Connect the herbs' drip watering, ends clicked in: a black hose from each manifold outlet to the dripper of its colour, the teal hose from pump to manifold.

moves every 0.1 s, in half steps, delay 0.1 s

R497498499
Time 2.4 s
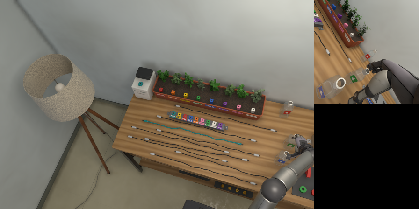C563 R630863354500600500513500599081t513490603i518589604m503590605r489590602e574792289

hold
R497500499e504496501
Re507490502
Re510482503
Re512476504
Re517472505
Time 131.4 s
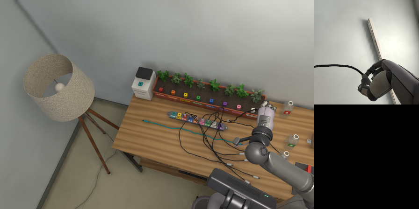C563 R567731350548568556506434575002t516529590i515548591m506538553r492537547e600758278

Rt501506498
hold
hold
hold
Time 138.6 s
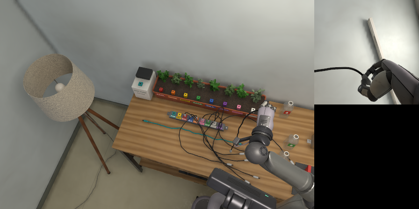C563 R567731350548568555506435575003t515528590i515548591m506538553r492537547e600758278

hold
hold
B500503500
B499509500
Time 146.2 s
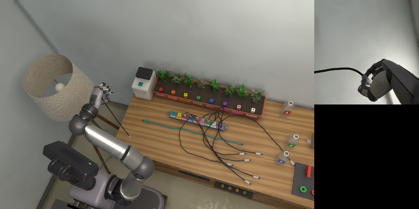C563 R416731381549568554508435575003t515528590i515548591m506538553r492537547e447757308

hold
hold
hold
hold
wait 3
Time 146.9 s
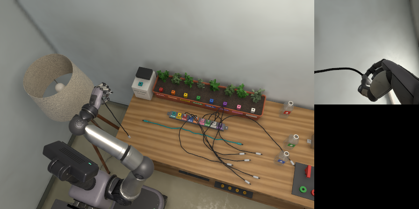C563 R416731381549568554508435575003t515528590i515548591m506538553r492537547e447757308

R504516530497500502500
R512538558494502501500
R520568579490504504500
R521592581488504503500
R521614560486504504500
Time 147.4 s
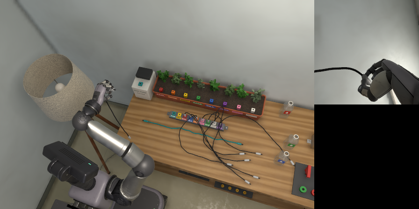C563 R418736388549570552509437577003t515528590i515548591m506538553r492537547e448759311

R520628532486502504500
R522634505487502506500
R528636488487504506500t502508497i501493496e561544496
R539632476487504506500t502510496i502491495
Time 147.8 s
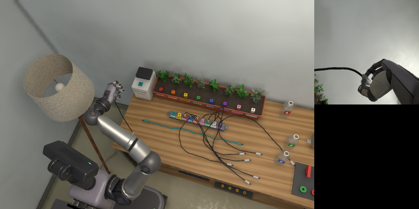C563 R422756395548575546512443581003t515528590i515548591m506538553r492537547e455764314

R551626469486504504500t502512495i502490494
R565616460486504504500t502513494i502489493
R576608451484504505500t502514493i502487492
R582602447484504505500i502486491
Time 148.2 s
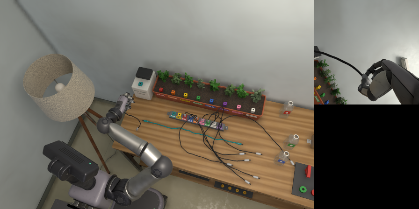C563 R430778391547579539515449585002t515529590i516548591m506538553r492537547e466773311

R584598446484504508500t502515492i501485490
R585596448480504510500
R586596449477502512500
R588596453472502512500t502513494i503487492
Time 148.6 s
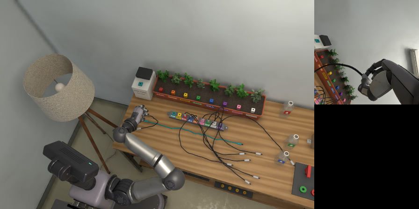C563 R444795381545584531519458589001t515529590i516548591m506538553r492537547e477785300

R589598454469502514500t501508496i502491495
R589598457472502515500t501510496i502490495
R589598457474500516500t501511495i502488493
R589600454479500515500t502513494i502487492
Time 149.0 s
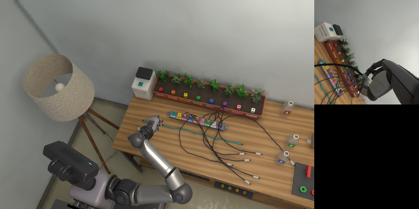C563 R459811373538591516522474594002t516529590i516548592m506538553r492537547e482800288

R589598454484498512500t502514492i502485490
R588600453489498509500t502515492
R587600454
R585602455497500499500
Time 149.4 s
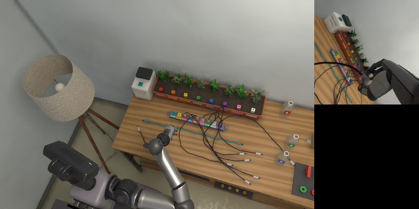C563 R474828365530595507523485596001t516529590i516548592m506538553r492537547e482816275

R585604455500502496500e458574420
R583606456503506489500t502513493i503487491e453562423
R582608457503508486500t501508497i502491495
R582608457503508486500t501506498i502493496
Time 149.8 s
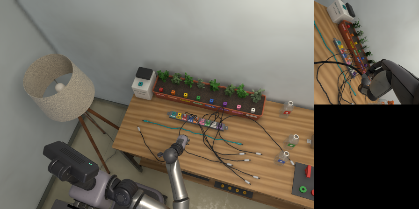C563 R489846358532595507524485596001t516529590i515548591m506538553r492537547e476830261

R580608458500508488500
R581608460498506492500i500492495e471510464
R581608460493506497500t501507497e487482475
R581610460491504501500e504456491
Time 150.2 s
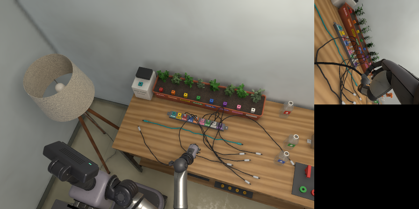C563 R503864350538592506527483595002t516528591i517548592m506538553r492537547e469835253

R582610461489504502500t501509496i500491495e518444506
R580610462489504502500t501511495i500490494e526450524
R579610464488504503500t501512494i501488493
R577612465488504503500t502514493i503487492
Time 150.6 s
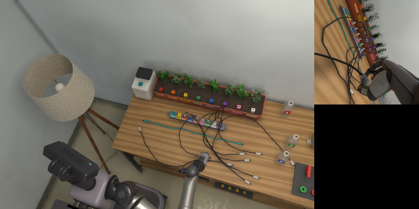C563 R517882343537593500529488595002t516528591i515548592m506538553r492537547e471828252

R575612466488502503500t502515492i503486491
R573612467489502505500t502516491i503485490
R567608468489504505500
R551592476
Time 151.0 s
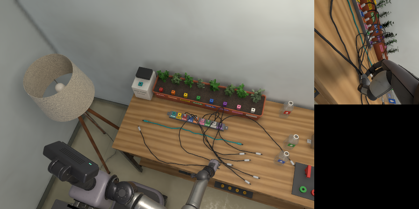C563 R529902337535593493531496595001t516529590i515548592m506538553r492537547e477824261

R531574486494502499500
R513544494
Rt501513493i503487491
Rt500508496i502491494
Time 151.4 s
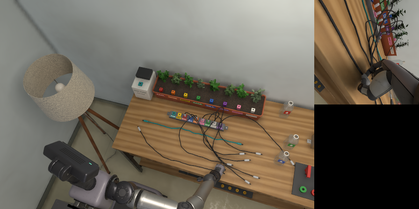C563 R536915334534593489532500595001t516529590i515548592m506538553r492537547e482823273

Rt500506497i502493496
hold
hold
Rt500507497
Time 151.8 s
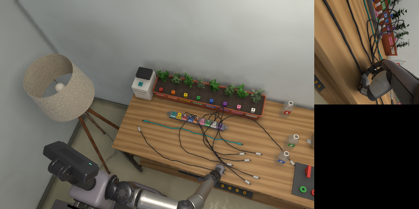C563 R536916334534593489532500595002t516528590i517548592m506538553r492537547e482823274

hold
R499498498
hold
hold
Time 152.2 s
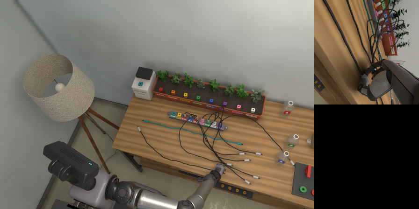C563 R536916334534593489532500595002t516528590i517548592m506538553r492537547e482823274

hold
R500496500t500505498i500494497
Rt500502499i500498499
R500494500t500499500i500501500
